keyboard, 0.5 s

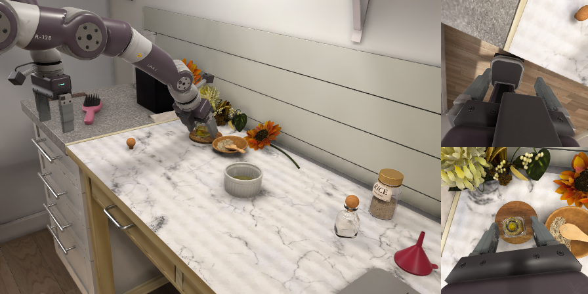R -33 432 1035, 28 83 49, 87 0 -49, 67. L -402 374 903, 0 100 0, 79 0 -61, 94. Camera 463, 2 43 90, 100 -5 0

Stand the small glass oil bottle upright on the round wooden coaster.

R> a18 r52 s32
